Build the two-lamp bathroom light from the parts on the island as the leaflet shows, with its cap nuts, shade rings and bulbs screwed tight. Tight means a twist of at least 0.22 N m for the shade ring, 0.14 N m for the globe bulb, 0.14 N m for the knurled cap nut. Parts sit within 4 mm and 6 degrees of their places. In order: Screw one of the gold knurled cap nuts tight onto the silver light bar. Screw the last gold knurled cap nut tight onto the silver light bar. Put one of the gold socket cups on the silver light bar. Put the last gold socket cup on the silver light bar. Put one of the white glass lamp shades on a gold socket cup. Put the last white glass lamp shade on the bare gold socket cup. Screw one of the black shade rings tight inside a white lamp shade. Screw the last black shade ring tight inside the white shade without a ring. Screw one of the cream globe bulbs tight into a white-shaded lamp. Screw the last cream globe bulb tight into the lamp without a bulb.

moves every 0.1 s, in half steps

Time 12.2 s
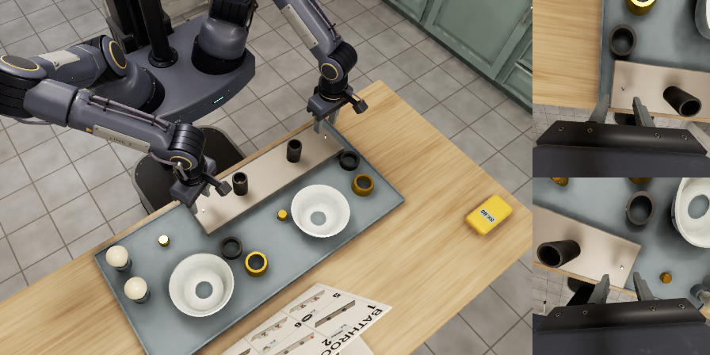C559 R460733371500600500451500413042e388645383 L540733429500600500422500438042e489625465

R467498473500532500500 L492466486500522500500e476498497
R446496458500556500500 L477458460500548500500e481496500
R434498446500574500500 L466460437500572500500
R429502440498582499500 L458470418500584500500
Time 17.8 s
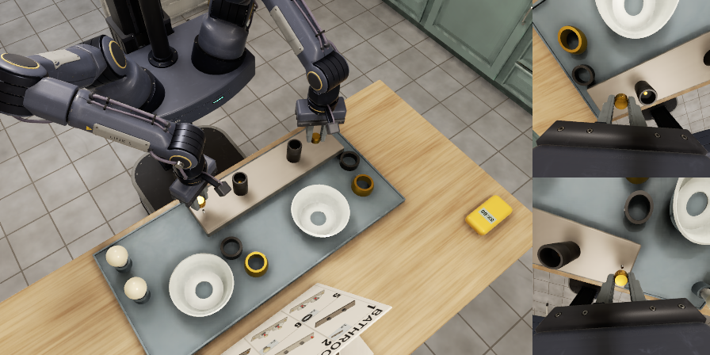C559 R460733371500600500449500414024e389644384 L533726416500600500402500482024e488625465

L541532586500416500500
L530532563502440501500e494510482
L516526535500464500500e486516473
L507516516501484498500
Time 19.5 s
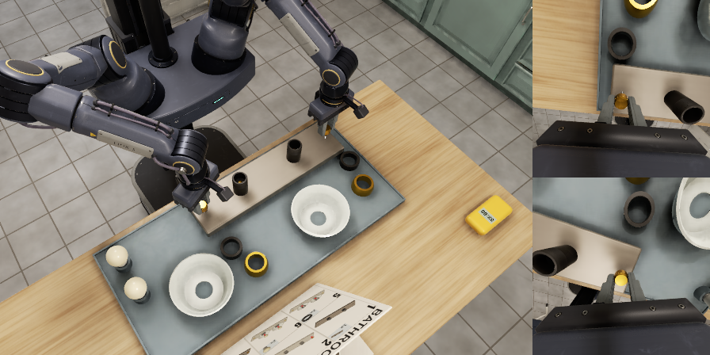C559 R461737370500600500449500414024e390647382 L541736428500600500421501438024e487629460

R499522502 L501518498
R498518503 L500518500
R499510502 L499516502
L498514503
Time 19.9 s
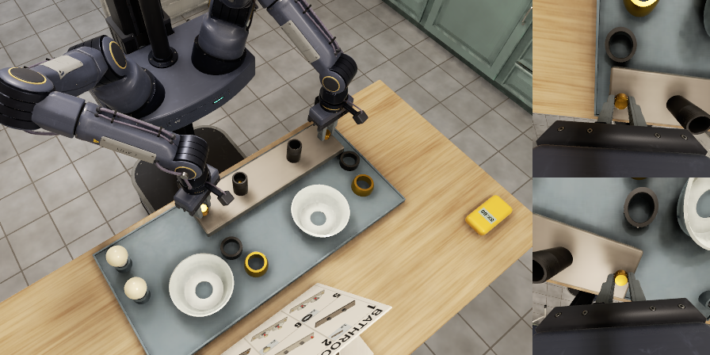C559 R461740370500600500449500414024e390649380 L541740427500600500421501438024e489631458

L501508503
hold
hold
R499502502500544500500 L498504503500544500500
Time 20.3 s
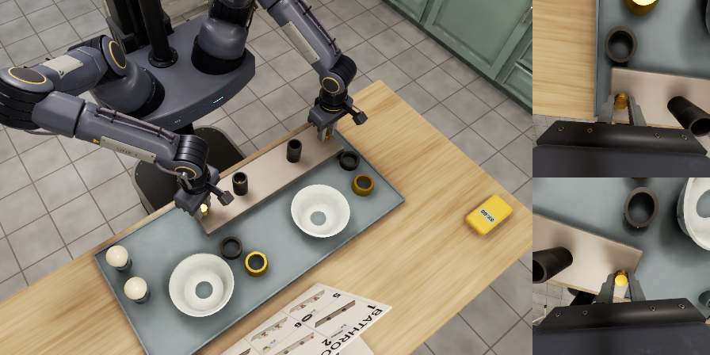C559 R461740370500600500449500414024e391649380 L541740427500600500421500438024e489631458

R500502504500592500500 L498502503500590500500
R500500504500612500500 L498502503500612500500
R500500504500616500500 L496502502500616500500
R500500504500618500500 L495502504499618502500
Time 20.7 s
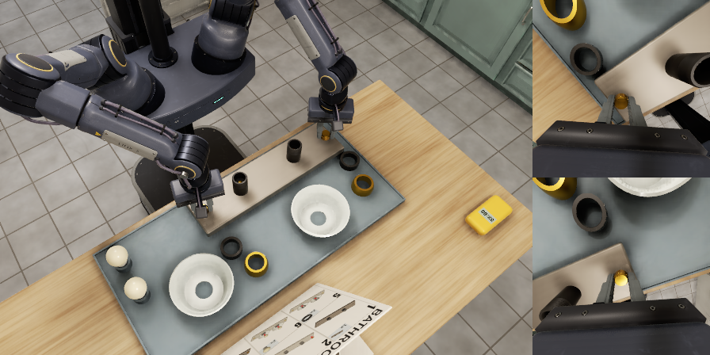C559 R462740370500600500402500479024e394644383 L541740427501600500401501515024e496628464

R498500503500618500500 L495502504501620503500
R498500503500616500500e516484512 L495502504502618501500
R498500503500616500500 L496502507500616500500
R498500503500618500500 L496500507500618500500
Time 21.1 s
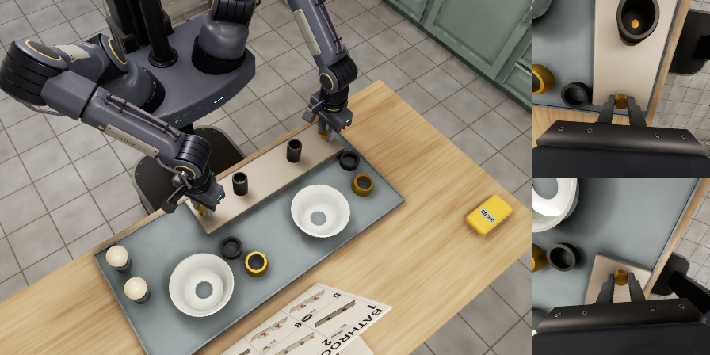C559 R462740370500600500419500559024e397640387 L541740427501600499445501584024e504627470

R497500505500614500500 L496500507502616501500
R497500505500616500500 L496500507502618501500
R497500505500614500500 L496500507502616501500
R497498505502616501500 L498500508502616501500
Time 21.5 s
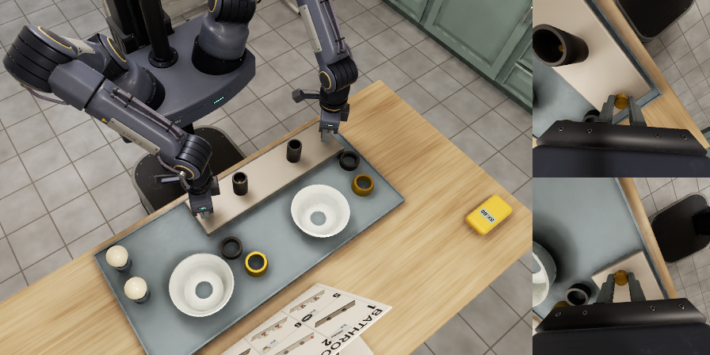C559 R462740370500600499489501599024e401636391 L541741427500600499525501597024e511627476

R499498506502618501500 L498500508502616501500
R499498506502618501500 L498498508503618499500
R499498506503618499500e519490514 L499498509503618499500
R499498506501618498500 L499498509502618501500
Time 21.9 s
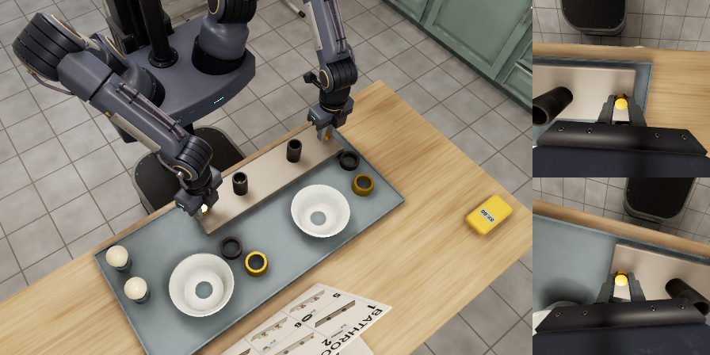C559 R462740370500600500567500575024e405633395 L541741427500600499589500546024e517628480

R499498506500616500500 L500498507502618501500
R499498506502616501500 L500498507501618498500
R499498506503614499500 L500498507501616498500
R499498506501614498500 L501498505501616498500
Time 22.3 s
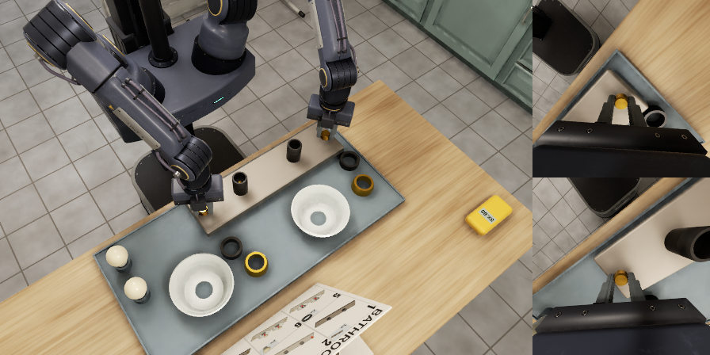C559 R462740369500600500600500501024e410630399 L541741427500600500594500465024e523630484

R500498504500614500500 L501498505501614498500
R500498504500616500500e523494516 L501498505501616498500
R500498504501616498500 L502498504501616498500
R500498504501616498500 L501498503501618498500
